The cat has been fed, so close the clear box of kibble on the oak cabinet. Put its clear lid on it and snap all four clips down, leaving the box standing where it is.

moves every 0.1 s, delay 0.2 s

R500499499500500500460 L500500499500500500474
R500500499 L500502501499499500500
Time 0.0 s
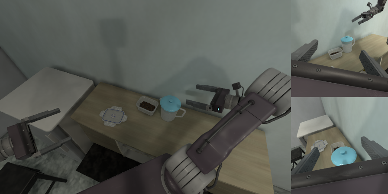C550 R557632366424532556559498581110e576561305 L424618316580515558551533421110e401555260

R500502499500500499500 L501506505498498500500
R500506500499499498500 L504514513495495501500
R500510500498499497500 L507523521492491502500
R501514500497499496500 L510531528490489502500
R501517500496499494500 L512536532488487503500
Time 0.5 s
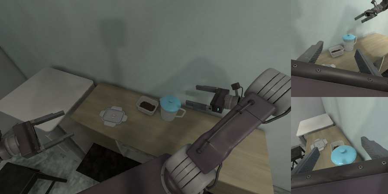C550 R558634366424535555558498581110e576562306 L426623322576520562556528422084e402555263

R502522500495498493500 L512539534486485503500
R502526499495498492500 L511540535486485503500
R503528499494498491500 L512540535486485503500
R503528499494497491500 L512540534486485503500
R503528500494497491500 L511541533486485504500
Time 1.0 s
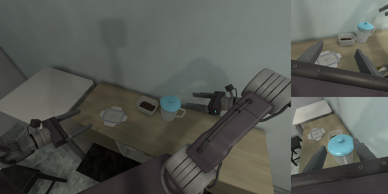C550 R559647366428549549555498583070e576564308 L433643340558538571573514433084e408558274

R502529499494498491500 L511540533486485504500
R502529499494498490500 L511540533487484503500
R503528499494498490500 L511540533487484503500
R503525499494498491500 L511539533486485504500
R502522498495498493500 L511539533486485504500
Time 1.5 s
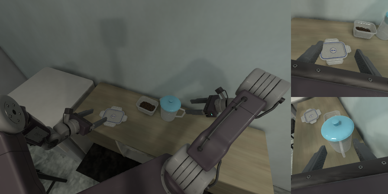C550 R560662366435565540551499586070e575568313 L439665358537559572588504452084e421565290

R502518498496498494500 L510536530488486503500
R501513498497499495500 L510532526489487502500
R500509498498499496500 L507524520491489502500
R500506498 L505515513494493502500
R500502499499500499500 L502507506498496501500
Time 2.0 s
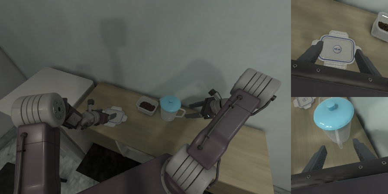C550 R561671366441573533548500587070e574570316 L444683372518575563596500472084e435575300

R500500499
hold
L499499500500500500500
hold
hold
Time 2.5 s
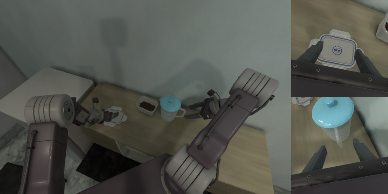C550 R561672366441574532548500587070e574571317 L445685374516577562597500476084e437577302

hold
hold
R499498497 L499498497
hold
R499498498
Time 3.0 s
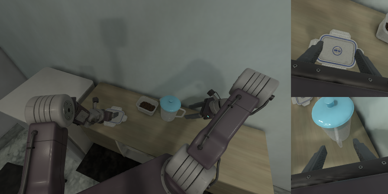C550 R561672366441574532548500588070e574571317 L445685374516577562597500476084e437577301

hold
hold
R499499499500500500480
R497502499 L500503501
R495505500 L501509505
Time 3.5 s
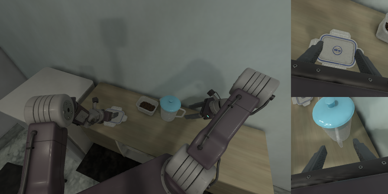C550 R561672366441574532548500587070e574570317 L445685374516577562597500476084e437577301

R492511502 L502517510
R490516505 L503524512
R488519506 L502524511
R488519506501499499500 L501521507
R489516504 L500516503
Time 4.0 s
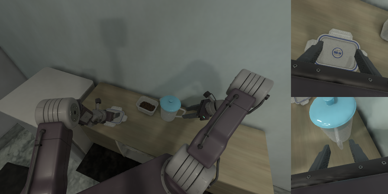C550 R557679368441574532548501588050e574575320 L446695379516577562597500476084e438587305

R492511502500500500480 L500512500501500500515
R495505501 L500507499
R497501500500500500460 L500504498500500500500
R499499499501500499467
R501499499 L499502499
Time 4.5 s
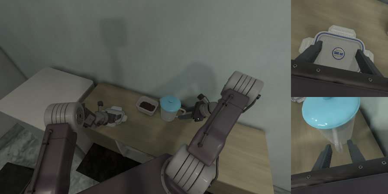C550 R554685370441574532548500588026e573579324 L446700380516576563597500476092e438592307

R501499499500500500497
hold
R499499499
R499499499500500500505
hold
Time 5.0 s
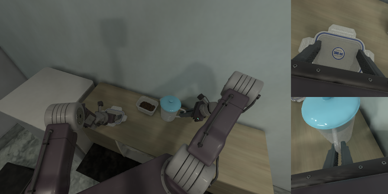C550 R554685370441574532548500588010e573579324 L446701380516576563597500476094e438593307

hold
hold
hold
R501499498 L499499499
R503499496 L499496499
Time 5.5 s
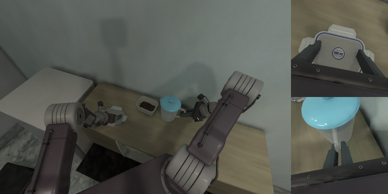C550 R554685370441574532548500588010e573579324 L446701380516576563597500476094e438593307

R506499494 L500491499
R510499490 L502485499500501500500
R513499488 L504480499500502500500
R514498487 L505477499500503500500
R511498490 L507477500500504500500
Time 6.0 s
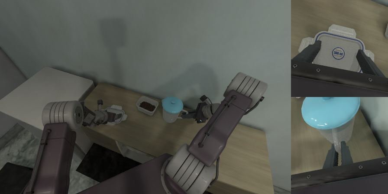C550 R558685366441574532548500588010e576579321 L447695380517577562597500474094e438588306

R507499493 L508478501500504500500
R503499496 L510481502500504500500
R501499498500500500540 L513483502500505500500
L517486503500505500500
R499498498500500500540 L520488504500504500500
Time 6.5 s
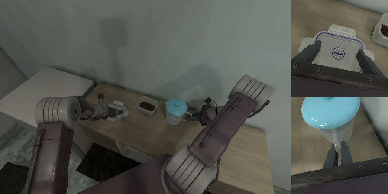C550 R562684364441574532548500588010e578579319 L452685381521577560594500467094e440581303

R500495498500500500540 L522490504500504500500
R500489498500500500530 L522491504501504500500
R501480498 L522491505501504499500
R501471498 L522491504500504499500
R501464498 L521491504500504500500
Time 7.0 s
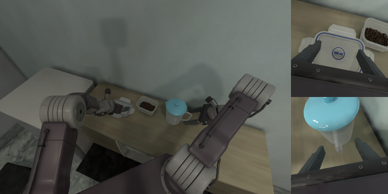C550 R562680363441574532548500588080e577576318 L463680384525577559592500460094e445579303

R498460499500500501530 L521491504500504500500
R491462505498501502500 L519491504500504500500
R482467511496501503500 L517492503500503500500
R472474518494501504500 L514494503501502499500
R464479523493502505500 L512495502501502499500
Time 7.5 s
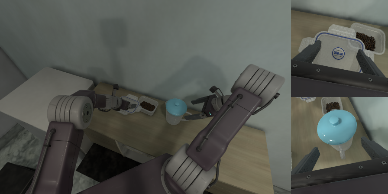C550 R559662366440574530549504587110e570564315 L474676387529577557589500454094e450579303

R459481527492502505500 L509496501500502500500
R458482528492502505500 L507496501500502500500
R458482527492502506500 L505496500
R458482527492503506500 L503497499
R462484524493503505500
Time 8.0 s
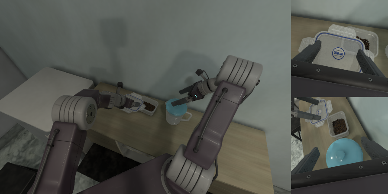C550 R539652380435573521551521584110e558562322 L479675388531577556588500452094e452580302

R468487520494502504500 L500499498
R478490514496501504500
R486493508498501503500
R494496503
R498498500 L500499498
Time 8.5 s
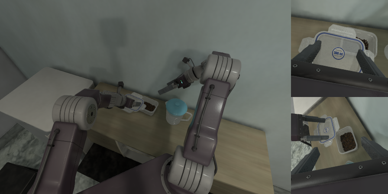C550 R525646389431571516551533579110e552566327 L480674388531577556588500452094e453579302

hold
hold
L503500499
L508502501
L517504503
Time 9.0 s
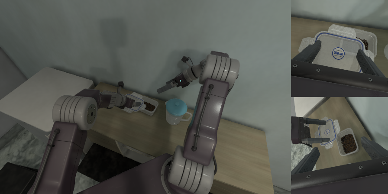C550 R524646390430570516551533579110e552566328 L480674388531577556588500452094e452579302

L525506505
L533508508
L537510509
L537511509500501500500
L534511508
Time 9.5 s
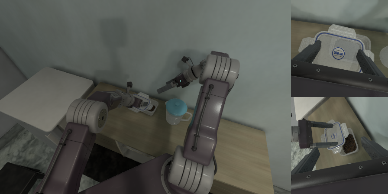C550 R524646390431570516551533579110e552566327 L494679392531577556587500452094e461588304

L521511505
L508511501
L500509499
L499507499
L499504499
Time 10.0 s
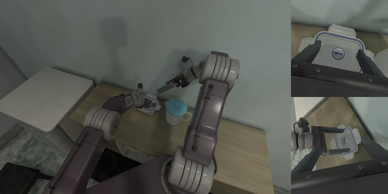C550 R524646390431570516551533579110e551565327 L504685394531577555587500451094e466599305

L499503498
L499503498
hold
hold
hold
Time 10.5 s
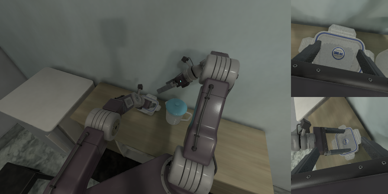C550 R524646390431570516551533579110e552566328 L504686395532577556587500451094e466600305

L499503498500500500490
L499503498500500500490
L499503498500500500490
hold
L499499498
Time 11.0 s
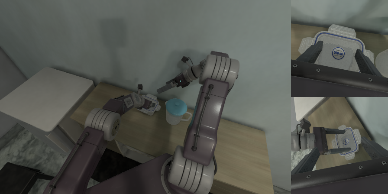C550 R524646390430570516551533579110e552566328 L504686395532576556587500451085e466600306

L499493498
R495503500 L497487495499501500460
R487511503 L493483490499504499460
R478522506 L488487483497507497460
R469531510 L483494478496510496460
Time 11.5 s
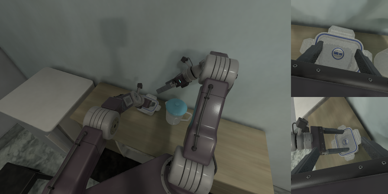C550 R523647390430570516551533579110e551566328 L503683394532577555586500450073e465597304

R464537513 L481499476496512495460
R463539514500501500500 L481500476495513495460
R465538513 L483500476495513495482
R468536512 L484502475496512496500
R475532509 L487507479497509496500
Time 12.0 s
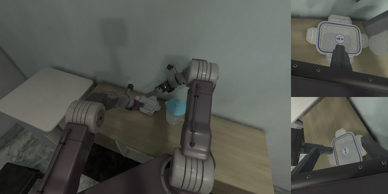C550 R505667398430570515551534579110e543579338 L494681383549577541574488433000e454588305

R484526505 L491513487497506497500
R492521502 L496520493498503499500
R497519500 L499523497
R499516497 L501520500
R497512493 L502514503
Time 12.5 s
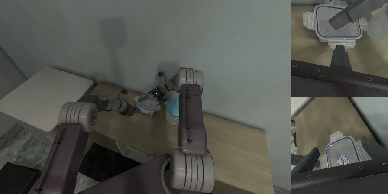C550 R497681401430570516552533579110e539591343 L491689377555577533566483427000e449594307

R494507488498500501500 L504508507501500500500
R491504483495499502500 L505502511502500499500
R489503481493499503500 L506499513502500499500
R487503480492498504500 L506498514503499499500
R487503479492497504500 L506494515
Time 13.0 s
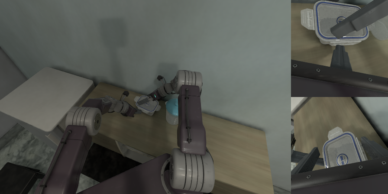C550 R496684399430570516552534578110e539591343 L492693380556576532565483426000e450602309

R487503478 L506494515
R488503479492497504500
R489503481492497504500 L505495512
R492503486494498503500 L503496508503498499500
R497502493497499501500 L500497501502498500500
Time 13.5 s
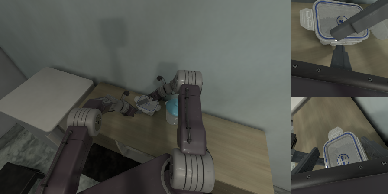C550 R496685398431570517552533579110e538590343 L492693380556577531565483426000e450602308

R499502497498499500500 L498498498501498500500
R499501498498499501500
hold
hold
hold
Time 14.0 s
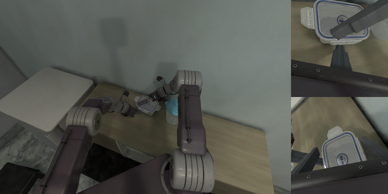C550 R496685399431570517552532579110e538591343 L492693380555577532566483427000e450600308

R501495501499500500500 L497494495
R503490504 L496487492
R503481504 L496477493
R501476500500502500500 L498470496500500500540
R501479496498506499500 L499474499501501500540
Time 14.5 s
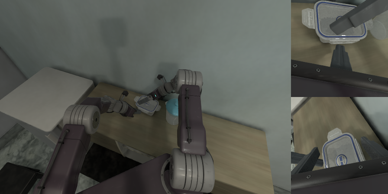C550 R497682400431570516552533579110e539590342 L491688378555576533567483427000e449594307

R502485492497511498500 L499483501502502500540
R503491489496514497500 L498492503503502501540
R504495487495517496500 L498497505504502501540
R504497486494518496500 L499499505504503500540
R504498486494518496500 L499499504504503500540
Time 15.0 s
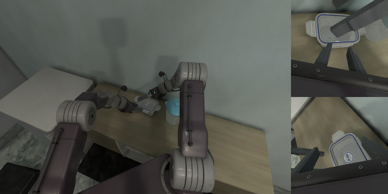C550 R499675396438574526568535564110e537576337 L490681380555576535565487425067e449589306

R505498486494518496500 L498499504504502500530
R505497485494518496500 L498500505505502501500
R505497485494518496500 L498500505505502501500
R505497484495518495500 L499499505504502500500
R505498484495518495500 L498499505504502500500
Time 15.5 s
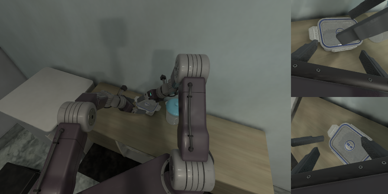C550 R501674390452580535586535537110e533567332 L490681383556574537561493421110e448591307

R505498484494518496500 L498499504504503500500
R505497485494518496500 L498499504504503501500
R505498485495517496500 L498500505504502501500
R504502486495516496500 L499499505504502500500
R504508487495514497500 L499500504504501500500
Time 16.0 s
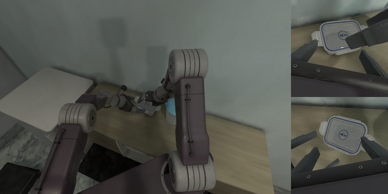C550 R505673382472588540595530500110e526557324 L489681386558571540557499418110e448594307

R502517491497509498500 L499507502
R501525495 L499516499
R500527498 L500521499
R500523500 L500523499
R497517501 L502521497500501500500
